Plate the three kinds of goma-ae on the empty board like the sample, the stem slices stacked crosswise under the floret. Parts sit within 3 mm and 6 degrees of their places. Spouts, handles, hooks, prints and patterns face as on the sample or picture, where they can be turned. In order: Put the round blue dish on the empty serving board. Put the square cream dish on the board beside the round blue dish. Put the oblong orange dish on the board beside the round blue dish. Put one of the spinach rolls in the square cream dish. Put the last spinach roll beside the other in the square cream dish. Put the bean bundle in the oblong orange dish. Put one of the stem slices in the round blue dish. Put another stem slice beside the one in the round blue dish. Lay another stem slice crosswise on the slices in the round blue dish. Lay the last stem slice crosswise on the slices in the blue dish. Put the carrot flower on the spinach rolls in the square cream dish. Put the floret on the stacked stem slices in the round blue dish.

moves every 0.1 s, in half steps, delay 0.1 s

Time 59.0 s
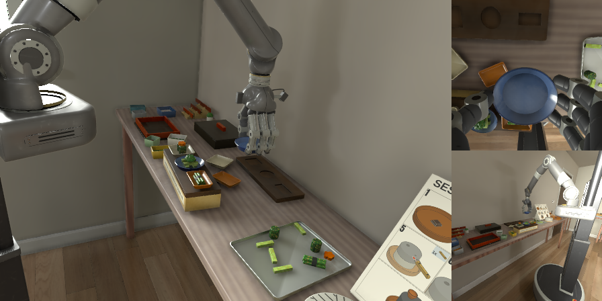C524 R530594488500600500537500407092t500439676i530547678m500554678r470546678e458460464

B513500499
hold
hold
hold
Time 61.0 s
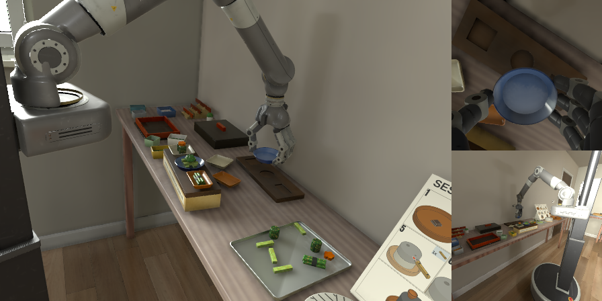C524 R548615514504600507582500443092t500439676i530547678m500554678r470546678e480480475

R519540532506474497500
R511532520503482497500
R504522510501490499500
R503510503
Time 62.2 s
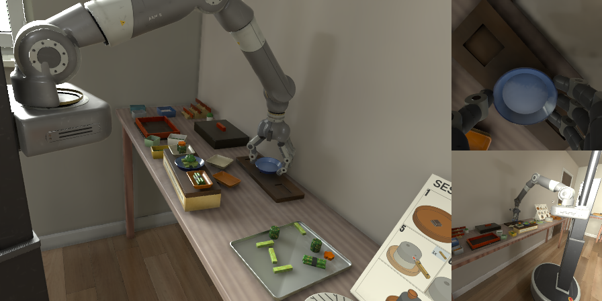C524 R552629524504599511593500462092t500439676i530547678m500554678r470546678e487494478

R501514499
R499508496
R497502494496500501500
R499500499491500503500
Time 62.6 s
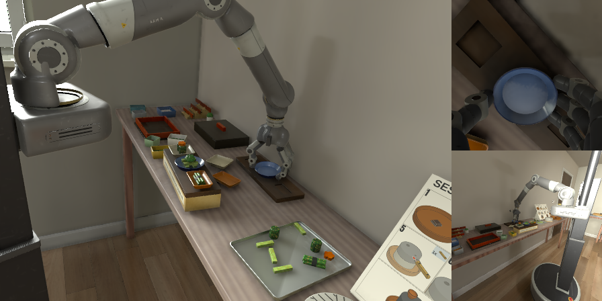C524 R552633524504599511593500462092t500439676i530547678m500554678r470546678e488496478

R501504504489500505500
R501506507487500507500
R503504506489500505500
R501500504493500501500
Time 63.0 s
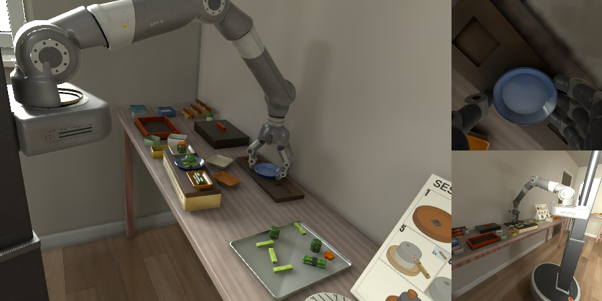C524 R552634524501600503592500462092t500439676i530547678m500554678r470546678e487501483

hold
hold
Rt500509500i500495500m500495500r500495500
R499498501t500503500i500498500m500498500r500498500
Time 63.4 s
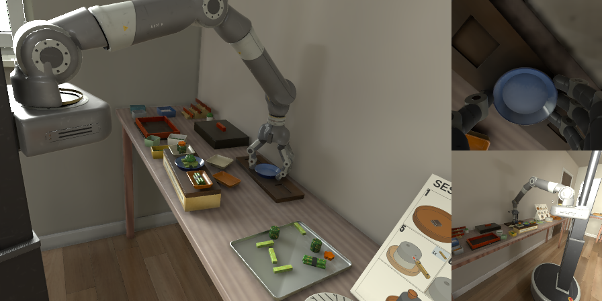C524 R552634524500600500592500462092t500439676i530547678m500554678r470546678e486502485

Rt500499500i500501500m500501500r500501500
R500496500t500498500i500502500m500502500r500502500
R500488500t500497500i500504500m500504500r500504500
R500480500t500496500i500505500m500505500r500505500
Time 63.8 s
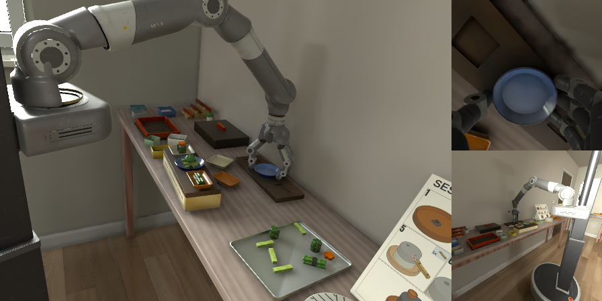C524 R552633524500600500592500462096t500437676i530549678m500556678r470547678e486502485

R500474500t500494500i500513500m500506500r500515500
R499472499t500498500m500504500r500513500
R500472500t500502500
R500476500
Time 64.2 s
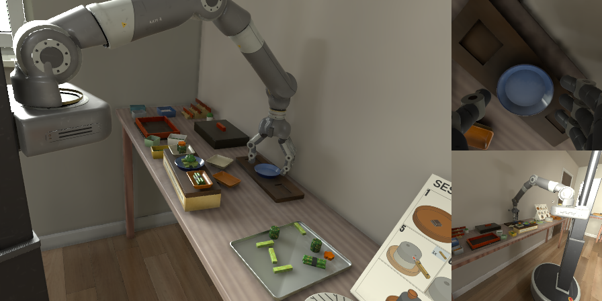C524 R552627524500600500592500462105t500433676i530560678m500561678r470560678e485498484

R500486500r500501500
hold
hold
hold
R490488504t500503500i500497500m500497500r500497500
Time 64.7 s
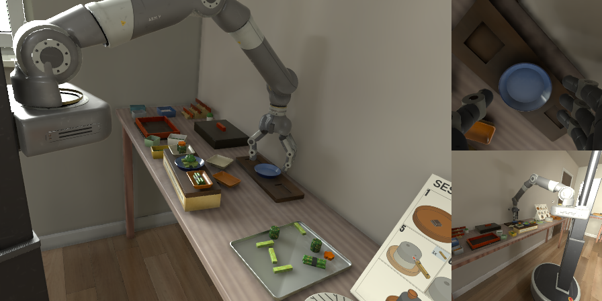C524 R552625524500600500592500462102t500436676i530562678m500562678r470562678e484496484

R476478509500502500500i500498500m500498500r500498500
R448478521500504500500i500498500m500498500r500497500
R423482534500506500500t500503500i500498500m500498500r500499500e464454514
R405490542500508500500t500501500i500499500m500499500
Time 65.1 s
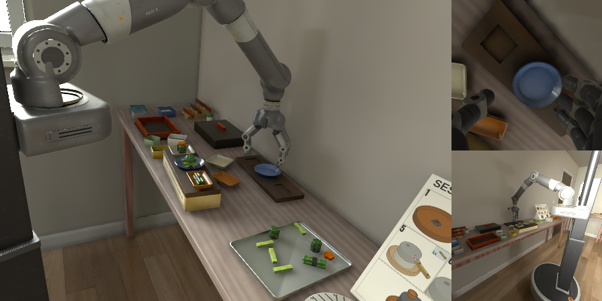C524 R544621527500600500592500460098t500438675i530560678m500560678r470560678e481491485

R400498542500510500500t500502500i500498500m500498500r500498500
R398508541499510501500t500500501i500499500m500500501r500499500
R401514541500508503500i500500501m500500501
R411520540501508501500t500499500i500501500m500501500
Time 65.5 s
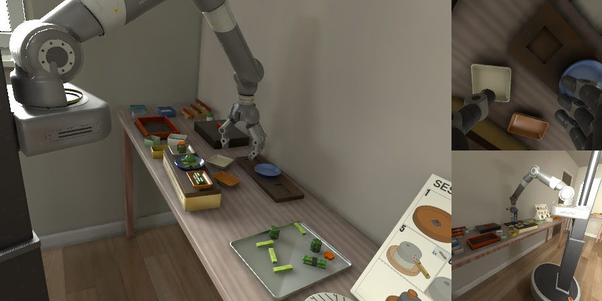C524 R522622537500600500589500454096t500439676i530559678m500559678r470559678e471482491

R425524532500508500500
R450526520m500500499
R474524511
R491514503
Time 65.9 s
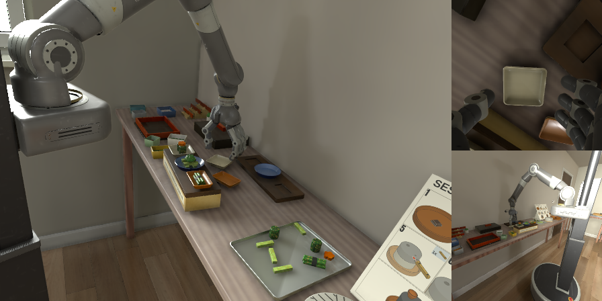C524 R508627543501600500587499450097t500439676i530559678m500559678r470559678e463481497

hold
hold
hold
R501514501500502500500
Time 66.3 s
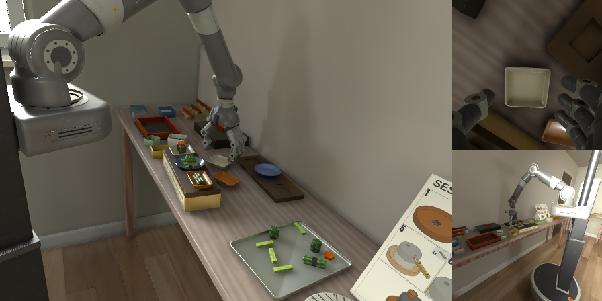C524 R508628543500600500587500450097t500439676i530560678m500559678r470559678e463482498

R503528500
R501534499i500499500
R501530499
R500524500
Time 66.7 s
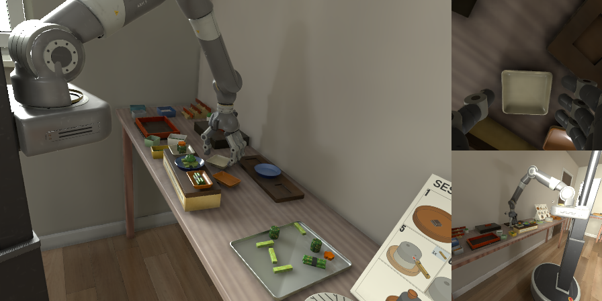C524 R508634543500600500586500449097t500439676i530559678m500559678r470559678e465486500

R500516500
R500508500
hold
hold
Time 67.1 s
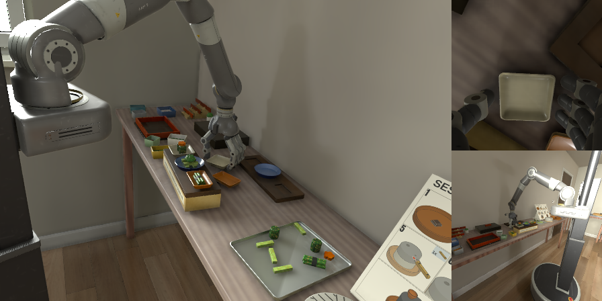C524 R508637543500600500586500449097t500439676i530559678m500559678r470559678e466489501

Rt500504500i500496500m500495500r500496500
Rt500505500i500495500r500495500
Ri500495500m500494500r500495500
Ri500495500m500495500r500495500
Rt500502500i500495500m500495500r500495500
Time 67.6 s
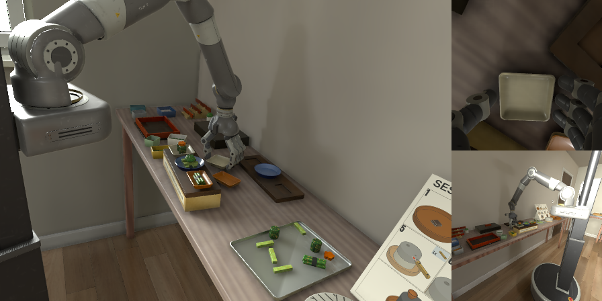C524 R508637543500600500586500449088t500443676i530554678m500554678r470554678e466489501

Rt500502500i500495500m500495500r500495500
Rt500505500i500495500m500495500r500495500
Rt500505500i500495500m500495500r500495500
Rt500505500i500495500m500495500r500495500
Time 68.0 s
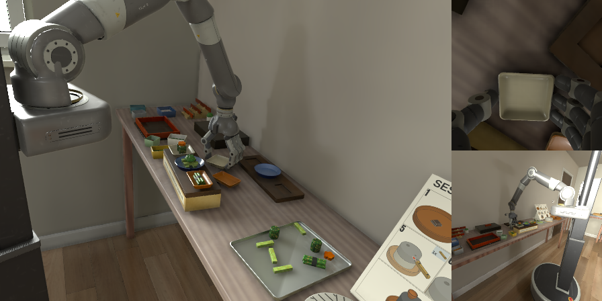C524 R508637543500600500586500449080t500445676i530549678m500549678r470549678e466489501

Rt500500501i500499500m500500501r500499500
Rt500504500i500499500m500499500r500499500
Rt500509500i500497500m500497500r500497500
Rt500512499i500496499m500495499r500495499
R500494500
R500488500t500511499i500494499m500494499r500494499
R500478500i500494500
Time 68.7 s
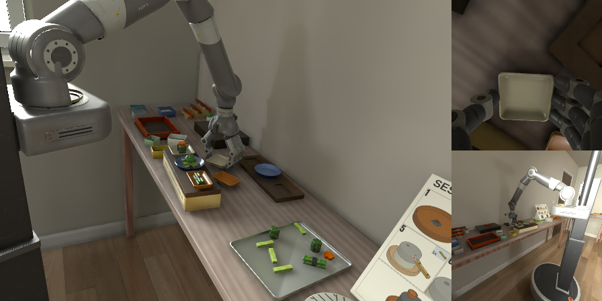C524 R508636543500600500586500449077t500447676i530548678m500548678r470547678e466488501

R500470500
R500466500
R499466499500500503500
R499480499
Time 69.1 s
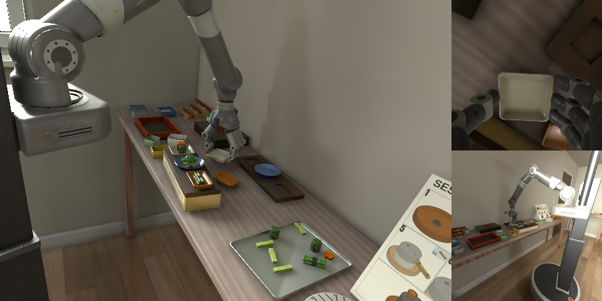C524 R508629543500600500586500449077t500447676i530547678m500547678r470547678e464484499

hold
hold
R504490502499498499500
R510482502500492497500
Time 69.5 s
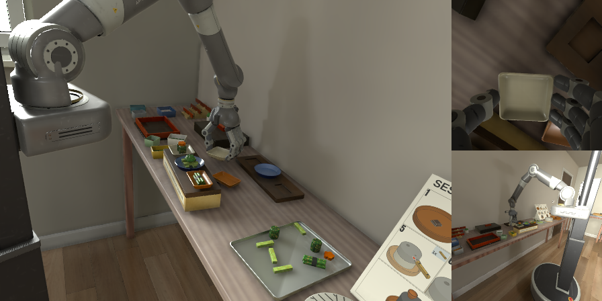C524 R508628543499600500586501449077t500447676i530547678m500547678r470547678e464483498

R520478503501482499500
R530482505501474499500
R541484508500468497500
R544488508500466497500
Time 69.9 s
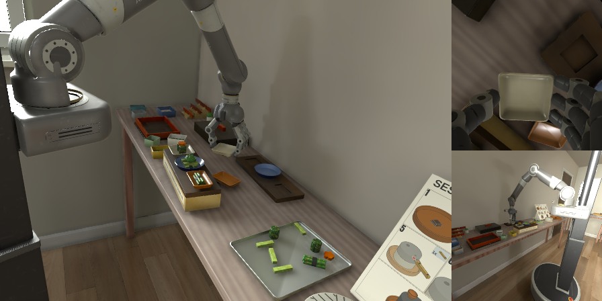C524 R513624544501600501593499463077t500447676i530547678m500547678r470547678e465482496

R544490508502466496500
R544492508503466497500
R542492510503466497500
R542496507503466497500
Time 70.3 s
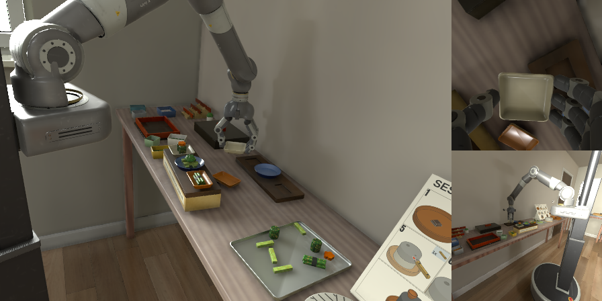C524 R523622546503600502599497489077t500447676i530547678m500547678r470547678e470484494

R542498507504464496500
R545498507504466496500
R544500508503466497500e533526480
R544502508503466497500
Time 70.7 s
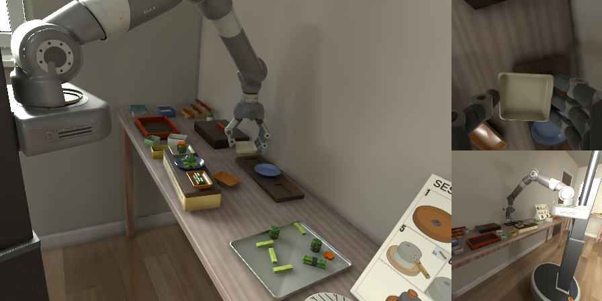C524 R533621548504600505599495516077t500447676i530547678m500547678r470547678e475488490

R541506508503470497500
R534510507503476497500
R521514505503484500500
R513514502501490499500
